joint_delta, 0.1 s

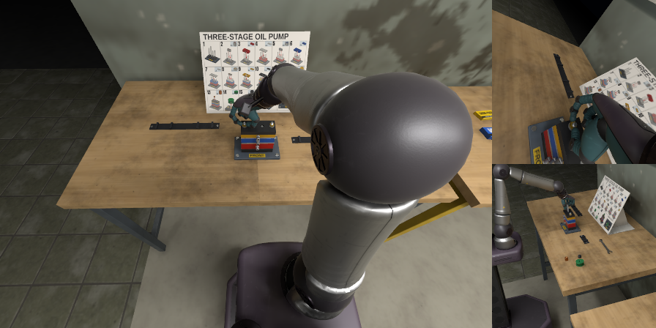R joints -39 13 -33 104 45 42 -66, 505 168 119, 0 0 -100, 68 73 0, 0, tips 12 35 107, 25 56 108, 7 45 69, -10 42 62, -22 40 56. Torso joints 569. Camera 14 156 594, 57 1 -82, 2 -100 0

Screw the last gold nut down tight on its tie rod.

R500500500501500499499499t507507496i496494496m500500499r500500499l500500500
